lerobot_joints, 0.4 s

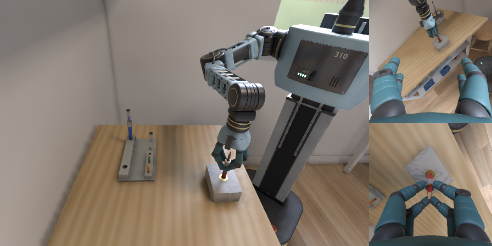R joints 72 20 -72 78 -110 97 133, 531 -73 124, 2 0 -100, -19 98 0, 10, tips 19 -14 130, 19 12 131, -19 5 130, -19 -6 131. L joints 10 42 27 131 -85 96 -143, 406 237 320, 42 -70 -57, -88 -19 -43, 112, tips 19 66 131, 19 -66 131, -19 -66 131, -19 66 131. Torso joints 662. Base. Camera 957 97 551, -64 -52 -56, -67 74 8
{"right_j1.pos": 71.6, "right_j2.pos": 19.9, "right_j3.pos": -71.7, "right_j4.pos": 78.1, "right_j5.pos": -110.4, "right_j6.pos": 96.6, "right_j7.pos": 132.9, "right_grip.pos": 9, "right_thumb_x.pos": 18.7, "right_thumb_y.pos": -14.5, "right_thumb_z.pos": 130.5, "right_index_x.pos": 18.6, "right_index_y.pos": 12.2, "right_index_z.pos": 130.8, "right_middle_x.pos": -18.6, "right_middle_y.pos": 4.8, "right_middle_z.pos": 130.4, "right_ring_x.pos": -18.6, "right_ring_y.pos": -6.2, "right_ring_z.pos": 130.5, "left_j1.pos": 10.2, "left_j2.pos": 41.9, "left_j3.pos": 26.6, "left_j4.pos": 131.1, "left_j5.pos": -84.8, "left_j6.pos": 96.2, "left_j7.pos": -143.0, "left_grip.pos": 100, "left_thumb_x.pos": 18.6, "left_thumb_y.pos": 66.1, "left_thumb_z.pos": 131.0, "left_index_x.pos": 18.6, "left_index_y.pos": -66.2, "left_index_z.pos": 131.0, "left_middle_x.pos": -18.6, "left_middle_y.pos": -66.2, "left_middle_z.pos": 131.0, "left_ring_x.pos": -18.6, "left_ring_y.pos": 66.2, "left_ring_z.pos": 131.0, "t1.pos": 662.1, "forward.pos": 0.0, "left.pos": 0.0, "turn_left.pos": 0.0}

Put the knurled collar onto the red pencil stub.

{"right_j1.pos": 70.3, "right_j2.pos": 20.0, "right_j3.pos": -69.8, "right_j4.pos": 78.0, "right_j5.pos": -112.5, "right_j6.pos": 97.9, "right_j7.pos": 157.2, "right_grip.pos": 0, "right_thumb_x.pos": 18.6, "right_thumb_y.pos": -4.6, "right_thumb_z.pos": 126.9, "right_index_x.pos": 18.6, "right_index_y.pos": -3.6, "right_index_z.pos": 123.6, "right_middle_x.pos": -18.6, "right_middle_y.pos": -9.3, "right_middle_z.pos": 123.1, "right_ring_x.pos": -18.6, "right_ring_y.pos": 7.7, "right_ring_z.pos": 123.6, "left_j1.pos": 10.3, "left_j2.pos": 41.9, "left_j3.pos": 26.5, "left_j4.pos": 131.0, "left_j5.pos": -84.8, "left_j6.pos": 96.1, "left_j7.pos": -143.0, "left_grip.pos": 100, "left_thumb_x.pos": 18.6, "left_thumb_y.pos": 66.1, "left_thumb_z.pos": 131.0, "left_index_x.pos": 18.6, "left_index_y.pos": -66.2, "left_index_z.pos": 131.0, "left_middle_x.pos": -18.6, "left_middle_y.pos": -66.2, "left_middle_z.pos": 131.0, "left_ring_x.pos": -18.6, "left_ring_y.pos": 66.2, "left_ring_z.pos": 131.0, "t1.pos": 662.1, "forward.pos": 0.0, "left.pos": 0.0, "turn_left.pos": 0.0}
